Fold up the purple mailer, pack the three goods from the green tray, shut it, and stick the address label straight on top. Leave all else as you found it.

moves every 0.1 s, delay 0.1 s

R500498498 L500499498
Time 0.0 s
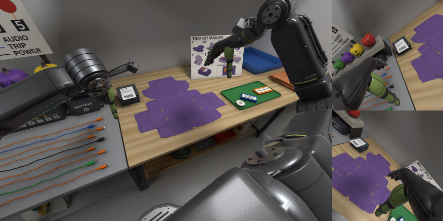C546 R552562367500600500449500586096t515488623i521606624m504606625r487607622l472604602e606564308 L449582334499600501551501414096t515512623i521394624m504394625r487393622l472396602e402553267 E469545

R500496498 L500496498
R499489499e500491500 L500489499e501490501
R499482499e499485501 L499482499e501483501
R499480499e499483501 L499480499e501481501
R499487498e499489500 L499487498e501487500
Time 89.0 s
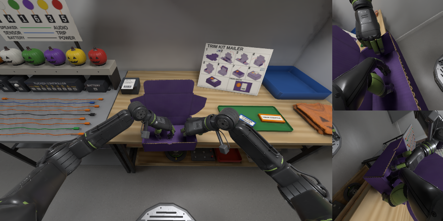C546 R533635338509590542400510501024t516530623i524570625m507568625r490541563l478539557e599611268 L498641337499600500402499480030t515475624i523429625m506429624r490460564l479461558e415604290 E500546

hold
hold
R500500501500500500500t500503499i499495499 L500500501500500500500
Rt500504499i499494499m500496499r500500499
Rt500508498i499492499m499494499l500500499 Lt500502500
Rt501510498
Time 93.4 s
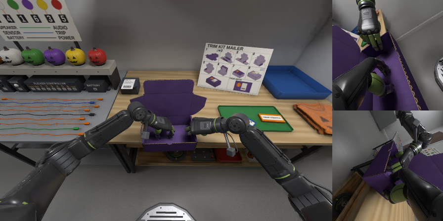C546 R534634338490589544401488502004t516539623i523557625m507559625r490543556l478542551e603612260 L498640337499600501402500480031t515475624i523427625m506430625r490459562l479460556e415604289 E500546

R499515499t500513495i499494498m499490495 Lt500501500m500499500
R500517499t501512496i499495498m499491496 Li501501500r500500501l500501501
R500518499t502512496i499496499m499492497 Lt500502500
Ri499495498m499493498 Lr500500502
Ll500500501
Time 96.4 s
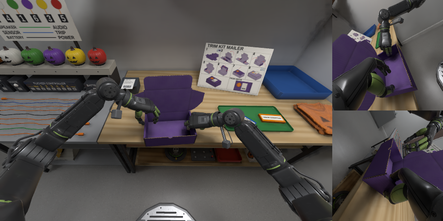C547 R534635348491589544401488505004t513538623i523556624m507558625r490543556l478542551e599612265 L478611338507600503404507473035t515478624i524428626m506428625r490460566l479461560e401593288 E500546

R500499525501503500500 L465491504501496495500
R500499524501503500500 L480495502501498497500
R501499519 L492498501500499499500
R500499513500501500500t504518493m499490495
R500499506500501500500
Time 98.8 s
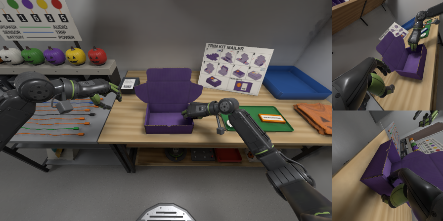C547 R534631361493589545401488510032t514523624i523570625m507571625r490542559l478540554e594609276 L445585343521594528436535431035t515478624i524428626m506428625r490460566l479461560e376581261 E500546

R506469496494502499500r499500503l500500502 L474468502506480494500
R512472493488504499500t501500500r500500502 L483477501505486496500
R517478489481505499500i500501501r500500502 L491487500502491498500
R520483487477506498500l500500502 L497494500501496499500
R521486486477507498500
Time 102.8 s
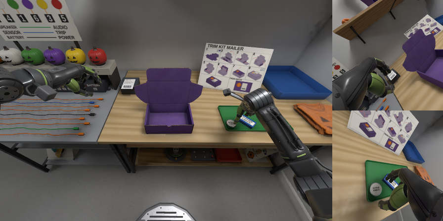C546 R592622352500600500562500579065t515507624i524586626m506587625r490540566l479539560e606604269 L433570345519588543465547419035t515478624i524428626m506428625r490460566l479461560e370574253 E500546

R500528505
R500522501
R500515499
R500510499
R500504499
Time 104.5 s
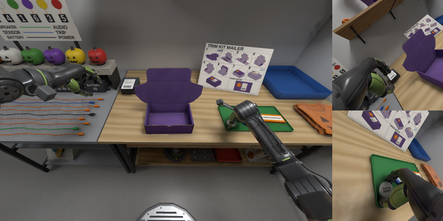C547 R591639357500600500563500578051t515513625i524578626m506579626r490540566l479539560e602608267 L433570345519588543465547419035t515478624i524428626m506428625r490460566l479461560e370574253 E500546

Rt500506499i500498499m500497499
Rt501514499i499497499m500494499r500501498l500500498
Rt501520497i499494498m500492498r500500497l501500497
Ri499492499m500492498
Rt501518497i499490499m500490498r500500497l501501497
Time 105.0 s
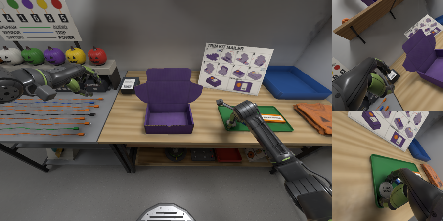C547 R591640357500600500563500578048t516515624i524577625m506578625r490540564l479539558e602608267 L433570345519588543465547419035t515478624i524428626m506428625r490460566l479461560e370574253 E500546

Rr500500497
Rl500500498
R500500499r500500497l500500498
hold
Rr500500497l500501498
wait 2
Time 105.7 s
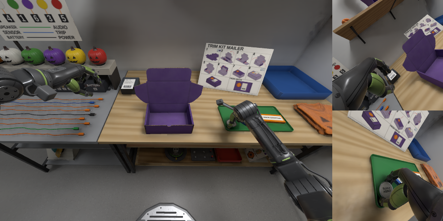C546 R591640357500600500563500578047t516515624i524577626m506577625r491540558l479540553e602608267 L433570345519588543465547419035t515478624i524428626m506428625r490460566l479461560e370574253 E500546

R500498499r499501499l500501498
R501494499
R501485499
R501474500r500501499
R501461500
R500453500500499500500
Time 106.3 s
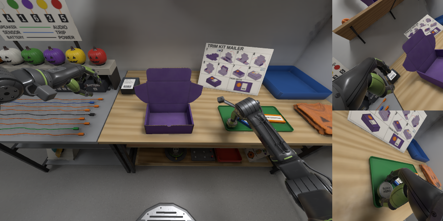C547 R591634357500600500563500578047t516515624i524577626m506577625r490541557l478541551e603607268 L433570345519588543465547419035t515478624i524428626m506428625r490460566l479461560e370574253 E500546

R494456504500493500500r500502499l500501500
R486464508500486500500
R478478512499476500500
R471489515500468500500
R467496514500465500500
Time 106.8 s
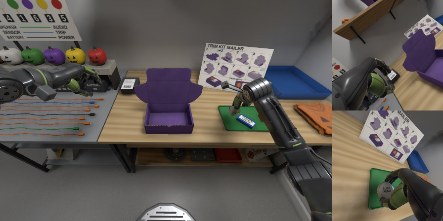C547 R586615360500600500545500589047t516515624i524577626m506577625r490543556l478542551e603600276 L433570345519588543465547419035t515478624i524428626m506428625r490460566l479461560e370574253 E500546

R465497510500464500500
R465497506500463500500
R466497502501463501500
R467499497500463501500
R469499493500463501500
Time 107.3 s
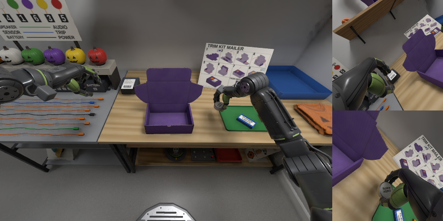C547 R568613365501600500479500598047t516515624i524577626m506577625r490543556l478542551e601597280 L433570345519588543465547419035t515478624i524428626m506428625r490460566l479461560e370574253 E500546

R471499490500463501500
R474499487500463501500
R478499483500463500500
R481499481500464500500
R482499480500466500500
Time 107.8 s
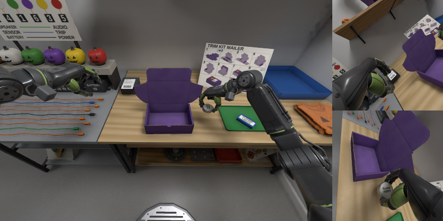C547 R552613360500600500422500562047t516515624i524577626m506577625r490543556l478542551e599595285 L433570345519588543465547419035t515478624i524428626m506428625r490460566l479461560e370574253 E500546

R480499482500468501500
R469499487500475501500
R457499492499482500500
R447498496500487500500
R443498498500491500500
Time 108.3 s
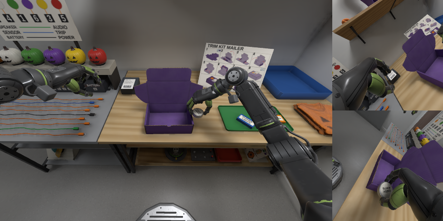C547 R537613353500600500401500515047t516515624i524577626m506577625r490543556l478542551e591594291 L433570345519588543465547419035t515478624i524428626m506428625r490460566l479461560e370574253 E500546

R443498498500492500500
R446497498500493500500
R458498498501494500500
R472498498501496500500
R487499499
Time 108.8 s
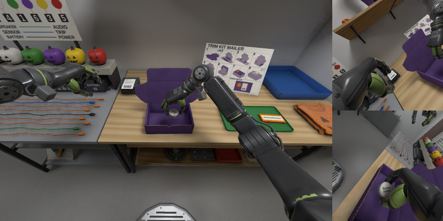C547 R508612352500600500400500500047t516515624i524577626m506577625r490543556l478542551e573592300 L433570345519588543465547419035t515478624i524428626m506428625r490460566l479461560e371574253 E500546

hold
R501499499500500501500
hold
hold
hold
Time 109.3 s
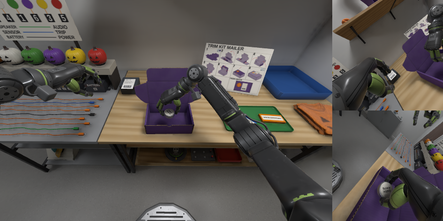C547 R505612352500600500400500498047t516515624i524577626m506577625r490543556l478542551e570592301 L433570345519588543465547419035t515478624i524428626m506428625r490460566l479461560e371574253 E500546

R501509499
R500522499
R500537500500501500500
R500545500
R501543499
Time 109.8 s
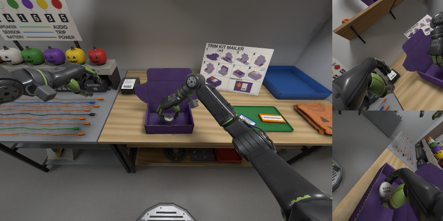C547 R504624353500600500400500499047t516515624i524577626m506577625r490543556l478542551e570596299 L433570345519588543465547419035t515478624i524428626m506428625r490460566l479461560e371574253 E500546

R500534498
R501522499
R501513499
hold
hold
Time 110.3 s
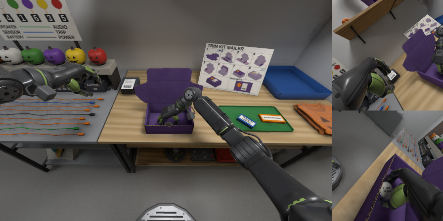C547 R504639352500600500400500499047t516515624i524577626m506577625r490543556l478542551e568602295 L433570345519588543465547419035t515478624i524428626m506428625r490460566l479461560e371574253 E500546

R501499499
Rt500518497m500490497
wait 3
L502498498
hold
hold
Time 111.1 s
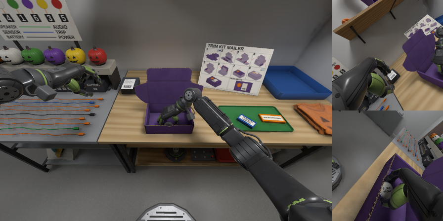C547 R504639352500600500400500499047t515515624i524576626m506577625r490543556l478542551e568602295 L433570345519588543465547419035t515478624i524428626m506428625r490460566l479461560e371574253 E500546

hold
Rt500509499i499496499m500495499
Rt501500500i500499500m500499500 L501499499
Rt500498500i500502500m500502500
Rt500496500i500504500m500504500
Ri500505500m500505500
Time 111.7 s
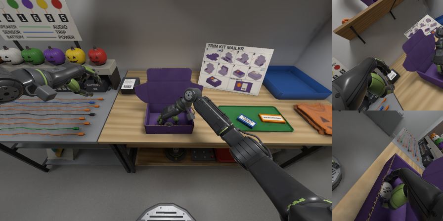C547 R504639352500600500400500499051t516512624i524578626m506578625r490543556l478542551e568602295 L433570345519588543465547419035t515478624i524428626m506428625r490460566l479461560e371574253 E500546

Ri500505500
Rt500499500i500503500r500499502l500500503
Rt500501500i500501500r500498506l501498505
Rr500498504l501497506
R501498499r500498506l500499503
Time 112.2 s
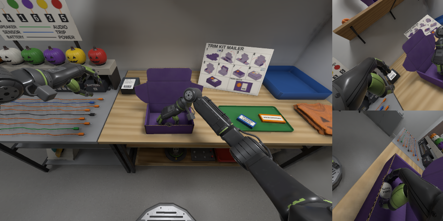C547 R504639352500600500400500499057t515510624i524583626m506582625r490541559l478541554e568602295 L433570345519588543465547419035t515478624i524428626m506428625r490460566l479461560e371574253 E500546

Rr500499505l500500502
R501496499l500500502
R501491499
R501484499r500500501
R501473499l500500501
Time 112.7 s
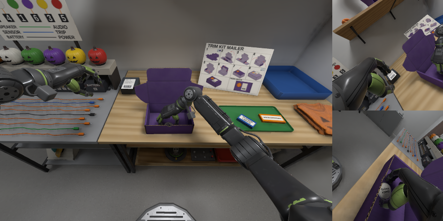C547 R504637352500600500400500499057t515511624i524583626m506582625r490540565l478540558e569602295 L433570345519588543465547419035t515478624i524428626m506428625r490460566l479461560e371574253 E500546

R502461499
R509456497
R519458494l501499501
R532467492500502500500
R545479494500504500500
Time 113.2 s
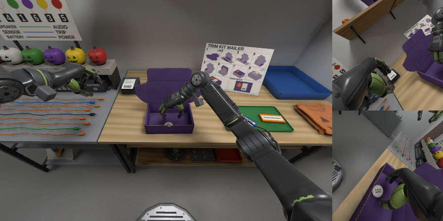C547 R510617351500600500400500500057t515511624i524583626m506583625r490540566l479539559e573596298 L433570345519588543465547419035t515478624i524428626m506428625r490460566l479461560e371574253 E500546

R554490497499507500500
R557496501499509500500
R556499504500511500500
R553500506500514500500
R547500510500519500500
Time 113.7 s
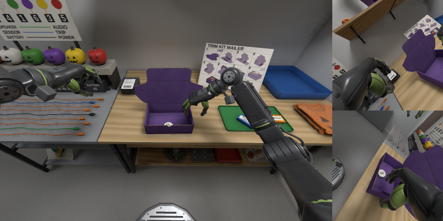C547 R538613351500600501401500516057t515511624i524583626m506583625r490540566l479539560e590595291 L433570345519588543465547419035t515478624i524428626m506428625r490460566l479461560e370574253 E500546

R538500515500525500500
R531500518500531500500
R529499519500534500500e514498490
R530499517500535500500
R533499515501536500500
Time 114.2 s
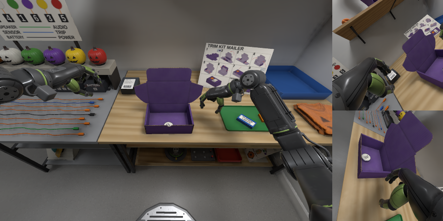C547 R555613359500600500419500559057t515511624i524583626m506583625r490540566l479539560e600595284 L433570345519588543465547419035t515478624i524428626m506428625r490460566l479461560e370574253 E500546

R536500512501536500500
R539499509501536500500
R540500505500535500500
R542499501500535500500
R543500497500536499500
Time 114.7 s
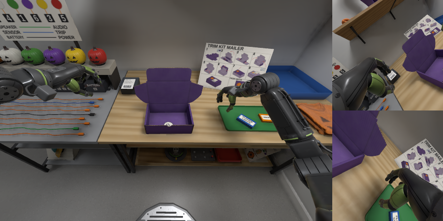C547 R577613365499600500479500598057t515511624i524583626m506583625r490540566l479539560e606595277 L433570345519588543465547419035t515478624i524428626m506428625r490460566l479461560e370574253 E500546

R544499493500536499500
R544500488500536500500
R544500484500536500500
R541500480500535500500
R539500477500534499500
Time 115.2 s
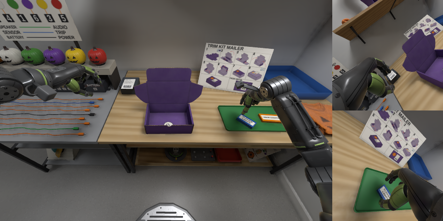C547 R601613360499600500545500589057t515511624i524583626m506583625r490540566l479539560e611595271 L433570345519588543465547419035t515478624i524428626m506428625r490460566l479461560e370574253 E500546

R533500478500530499500
R524500482499522500500
R514499489499513500500
hold
R501499498
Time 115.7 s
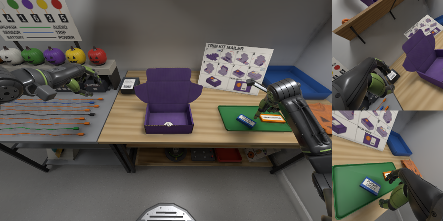C546 R614614351500600501577500564057t515511624i524583626m506583625r490540566l479539560e613596267 L433570345519588543465547419035t515478624i524428626m506428625r490460566l479461560e370574253 E500546

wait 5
L499499499
hold
hold
hold
R500507504t500493500i500507500m500507500
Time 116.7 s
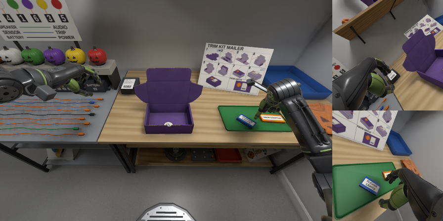C546 R614614351500600500577500564057t515511624i524583626m506583625r490540566l479539560e613596267 L432570345519588543465547419035t515478624i524428626m506428625r490460566l479461560e370574253 E500546

R500516510
R500527516
R500534519
R500536517
R500534512
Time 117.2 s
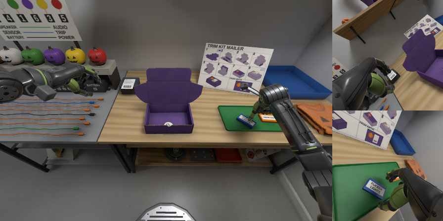C547 R614624358500600500577500564070t515504624i524590626m506589625r490540566l479539560e609599270 L432570345519588543465547419035t515478624i524428626m506428625r490460566l479461560e370574253 E500546

R500529506
R500524501
R500518499
R500512499
R500505499
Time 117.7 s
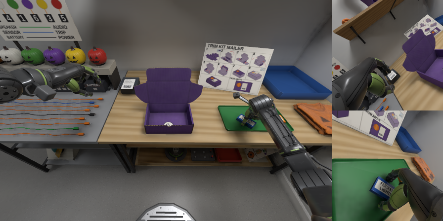C547 R614640361500600500577500564070t515504624i524590626m506589625r490540566l479539560e605603270 L433570345519588543465547419035t515478624i524428626m506428625r490460566l479461560e370574253 E500546

hold
Rm501501500
Rt500499500
L501499499
Rm500502501
hold
L501499499
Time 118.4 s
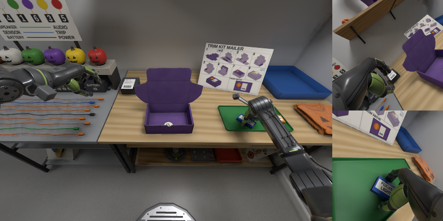C546 R615640362500600500577500564070t515504624i524590626m506589625r490540566l479539560e605604270 L433570345519588543465547419035t515478624i524428626m506428625r490460566l479461560e370574253 E500546

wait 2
Rt500505500i500496500m500495500
Rt500506500
Ri500496500
Rt500506500i500496500m500495500
Rt500506500i500496500m500495500
Ri500495500m500495500
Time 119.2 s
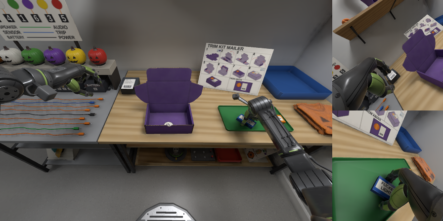C546 R614640362500600501577500564064t515507624i524585626m506586625r490540566l479539560e605604270 L433570345519588543465547419035t515478624i524428626m506428625r490460566l479461560e371574253 E500546

Rt501506500i500495500m500495500
Rt501506500i500495500m500495500
Ri500495500m500495500
Rt500501500i500495500m500495500
Ri500494499m500495500
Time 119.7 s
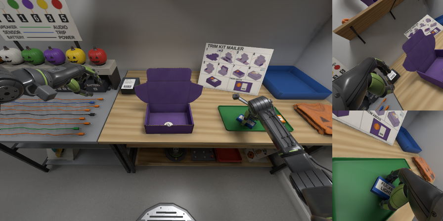C546 R614640362500600500577500564054t515510624i524578626m506579625r490540566l479539560e605604270 L433570345519588543465547419035t515478624i524428626m506428625r490460566l479461560e371574253 E500546

Ri500494499m500495500
Ri500495500m500496500
Ri500501500m500496500
Rm500496500
Rm500496500
Rt501506500i499498500m500499500
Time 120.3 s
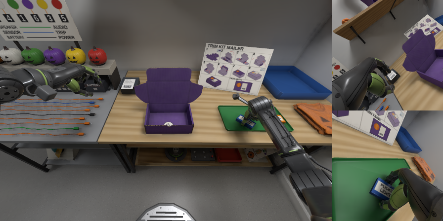C546 R615640362500600501577500564049t515509624i524574625m506572625r490540566l479539560e605604270 L433570345519588543465547419035t515478624i524428626m506428625r490460566l479461560e370574253 E500546

Rt501513500i499494500m500496499r500501498l500500498
Rt501520498i499491499m500494498r500500497
Rt501520498m500492498l501500497
Rt501520497i499491498m500491497r500500497
Ri499490498m500490497r500500497l501501497
R500503499
Rt501519498r500500497l500500498
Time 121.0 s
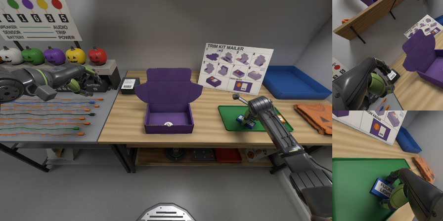C546 R614640362500600501577500564045t515512624i523571625m506572625r490540561l479539556e605604270 L433570345519588543465547419035t515478624i524428626m506428625r490460566l479461560e371574253 E500546

Rl500500498
hold
Rr499501498l500501498
hold
R500503498
Rr500501499l500501499
R500499498
R500493498
R501480499r500501499l500501499e506491502
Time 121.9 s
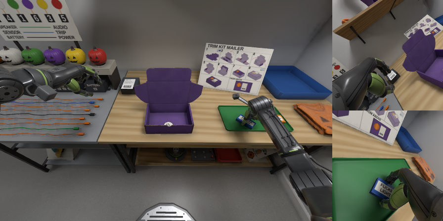C546 R614640362500600500577500564044t515512624i524571625m507571625r490541557l478541552e605604270 L433570345519588543465547419035t515478624i524428626m506428625r490460566l479461560e370574253 E500546

R501464499
R499455500500498500500
R494453502500495500500
R486460507500488500500
R475474513500478500500
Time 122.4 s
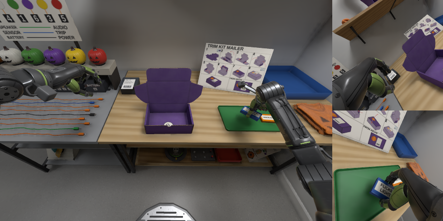C546 R612621362500600501573500568044t515512624i524571625m507571625r490542556l478542551e608598273 L433570345519588543465547419035t515478624i524428626m506428625r490460566l479461560e370574253 E500546

R465486516500470500500
R459493515500465500500
R456496512500463500500
R455497508500463500500
R453497504500463501500
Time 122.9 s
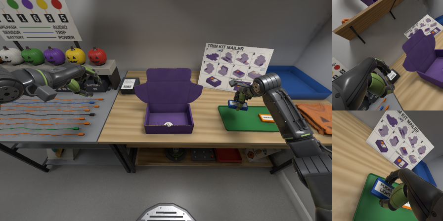C547 R592615370501600500522500598044t515512624i524571625m507571625r490542556l478542551e606595278 L433570345519588543465547419035t515478624i524428626m506428625r490460566l479461560e370574253 E500546

R454497499500463501500
R455497494500463501500
R457497490500463501500
R459498485500463501500
R462498481500463500500
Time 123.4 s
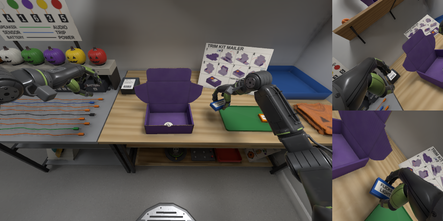C547 R568614368500600500455500589044t515512624i524571625m507571625r490542556l478542551e603594282 L433570345519588543465547419035t515478624i524428626m506428625r490460566l479461560e370574253 E500546

R465497478500463500500
R468497475499463501500
R470498474499464501500
R471498475499466500500
R466498481499472500500
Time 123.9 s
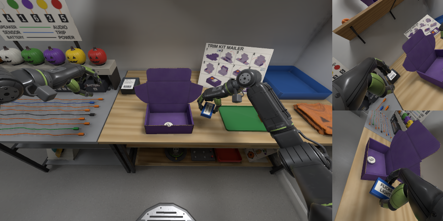C547 R550613357500600501409500541044t515512624i524571625m507571625r490542556l478542551e599594285 L433570345519588543465547419035t515478624i524428626m506428625r490460566l479461560e370574253 E500546

R458499490499480501500
R449499498499487500500
R444500503500491500500
R442500506500493500500
R442500507500494500500
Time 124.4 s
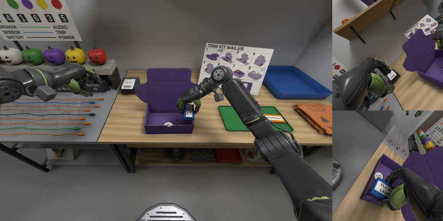C547 R524613354500600500401500511044t515512624i524571625m507571625r490542556l478542551e585593295 L433570345519588543465547419035t515478624i524428626m506428625r490460566l479461560e371574253 E500546

R442499506501494500500
R444500505501494501500
R452500505501495501500
R465499504501496500500
R479499501
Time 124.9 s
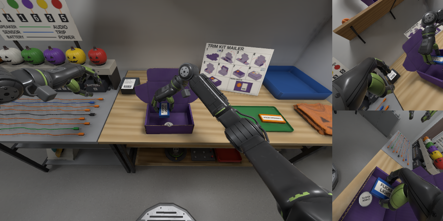C547 R495614358500600500400500501044t515512624i524571625m507571625r490542556l478542551e562589304 L433570345519588543465547419035t515478624i524428626m506428625r490460566l479461560e371574253 E500546

hold
hold
R502498499
hold
hold
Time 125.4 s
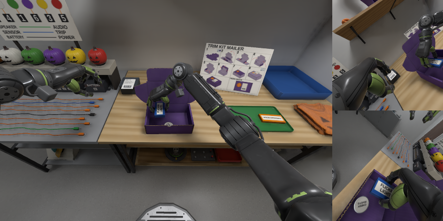C547 R492614359500600500400500500044t515512624i524571625m507571625r490542556l478542551e558587305 L433570345519588543465547419035t515478624i524428626m506428625r490460566l479461560e371574253 E500546

R501504506500499500500
R502511512
R502521516
R502531516
R501537510500499500500
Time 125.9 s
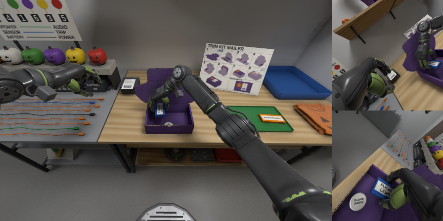C547 R492619364500600500400500499044t515512624i524571625m507571625r490542556l478542551e554585305 L433570345519588543465547419035t515478624i524428626m506428625r490460566l479461560e371574253 E500546

R501538504
R501532500e495505498
R502525499e499502499
R502516499t502520498m499491498r500501500e499500500
R501509499e498499500
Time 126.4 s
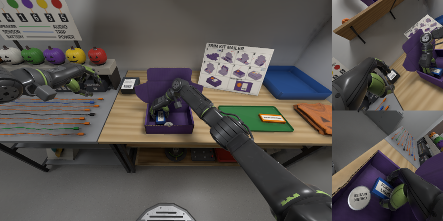C547 R492637367500600499400500498044t515512624i524571625m507571625r490542556l478542551e550587304 L433570345519588543465547419035t515478624i524428626m506428625r490460566l479461560e371574253 E500546

Ri500492499e498499500
hold
R501504499500500500500
hold
hold
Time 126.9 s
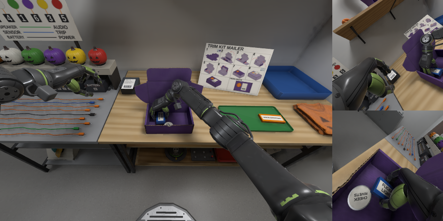C546 R492639367500600500400500498044t515511624i524571626m506571625r490543556l478542551e550586305 L433570345519588543465547419035t515478624i524428626m506428625r490460566l479461560e371574253 E500546

R502504498
R501499499500500500500
hold
hold
hold
hold
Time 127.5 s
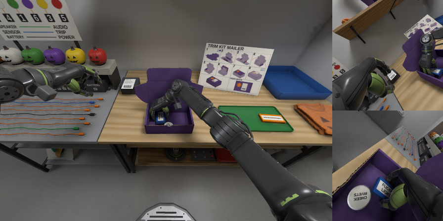C547 R492639367500600501400500498044t515512625i524571626m506571625r490543556l478542551e550587305 L433570345519588543465547419035t515478624i524428626m506428625r490460566l479461560e371574253 E500546

R501499499
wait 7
Rt500518498i499492498m500493498
R501501499t500508499i500496499m500497499
R501504498t500499500i500501500m500501500
Rt500497500i500503500m500503500
